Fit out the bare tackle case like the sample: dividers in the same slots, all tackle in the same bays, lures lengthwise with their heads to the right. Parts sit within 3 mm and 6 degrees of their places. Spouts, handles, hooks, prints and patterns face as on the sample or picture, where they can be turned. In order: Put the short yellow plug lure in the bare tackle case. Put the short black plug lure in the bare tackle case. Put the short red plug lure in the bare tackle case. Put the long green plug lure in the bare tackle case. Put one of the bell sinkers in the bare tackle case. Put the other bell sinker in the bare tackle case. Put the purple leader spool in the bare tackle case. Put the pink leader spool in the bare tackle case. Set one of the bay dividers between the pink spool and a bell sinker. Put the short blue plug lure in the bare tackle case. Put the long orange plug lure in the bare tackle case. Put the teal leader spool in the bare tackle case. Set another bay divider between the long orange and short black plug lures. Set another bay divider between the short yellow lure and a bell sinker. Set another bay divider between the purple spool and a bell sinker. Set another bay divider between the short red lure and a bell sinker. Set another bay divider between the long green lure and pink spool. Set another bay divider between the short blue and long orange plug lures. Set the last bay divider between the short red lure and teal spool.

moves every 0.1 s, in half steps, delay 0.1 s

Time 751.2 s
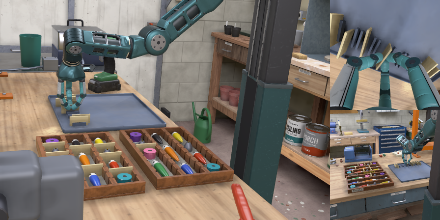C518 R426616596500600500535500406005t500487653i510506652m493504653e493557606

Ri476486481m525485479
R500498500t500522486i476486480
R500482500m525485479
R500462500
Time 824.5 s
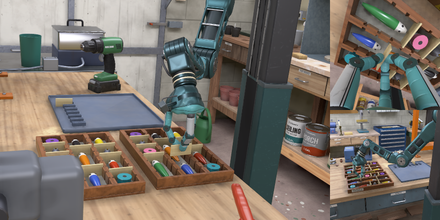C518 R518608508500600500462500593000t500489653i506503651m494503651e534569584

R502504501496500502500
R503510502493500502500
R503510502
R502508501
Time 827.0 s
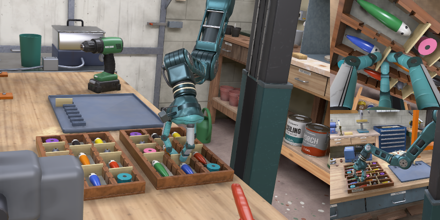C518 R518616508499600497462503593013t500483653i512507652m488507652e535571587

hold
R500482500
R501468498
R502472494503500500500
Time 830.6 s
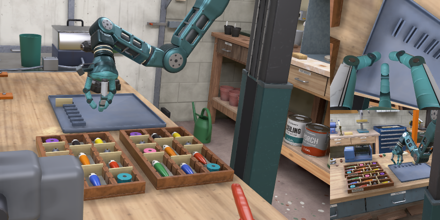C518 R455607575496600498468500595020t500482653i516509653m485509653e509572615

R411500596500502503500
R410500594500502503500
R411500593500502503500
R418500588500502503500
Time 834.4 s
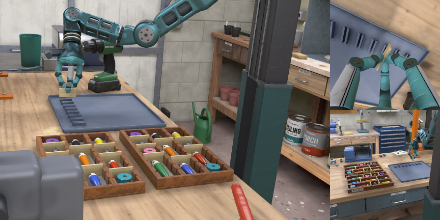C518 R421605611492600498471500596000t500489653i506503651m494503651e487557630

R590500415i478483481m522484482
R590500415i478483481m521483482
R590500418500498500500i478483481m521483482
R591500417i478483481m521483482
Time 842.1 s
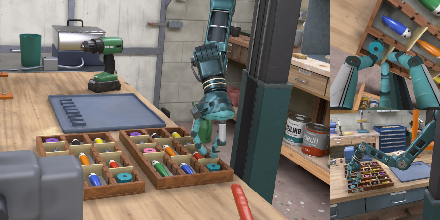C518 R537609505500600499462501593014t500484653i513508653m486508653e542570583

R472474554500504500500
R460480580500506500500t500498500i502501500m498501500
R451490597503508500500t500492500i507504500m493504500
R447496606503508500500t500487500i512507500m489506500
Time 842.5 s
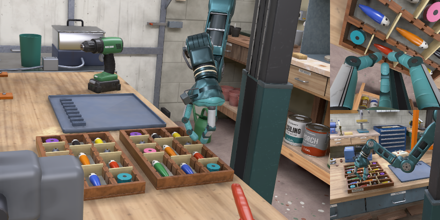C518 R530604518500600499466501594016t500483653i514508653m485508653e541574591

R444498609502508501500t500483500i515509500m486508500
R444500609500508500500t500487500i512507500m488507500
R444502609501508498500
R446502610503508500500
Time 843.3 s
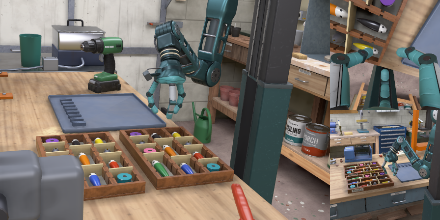C518 R508604563500600499478501597055t500464653i531518653m469518653e541584621

R465502567502504501500
R476500547502504501500
R486500524
hold
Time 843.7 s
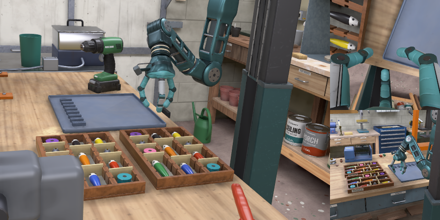C518 R500604579500600499482501598055t500464653i531518653m469518653e542584626

hold
hold
hold
hold
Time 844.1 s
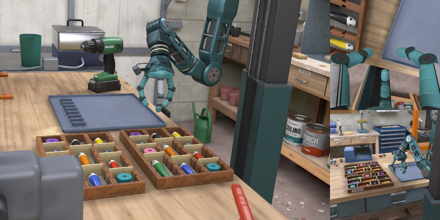C518 R500604579500600500482500598055t500464653i531518653m469518653e542584626

hold
hold
hold
hold
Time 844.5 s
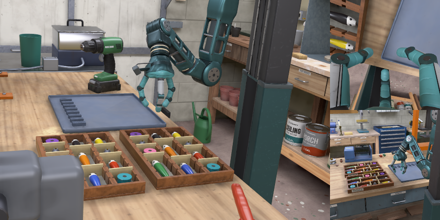C518 R500604579500600500482500598055t500464653i531518653m469518653e542584626

hold
hold
hold
hold
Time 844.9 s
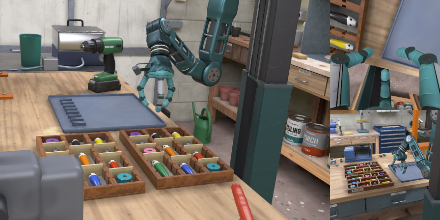C518 R500604579500600500482500598055t500464653i531518653m469518653e542584626

done
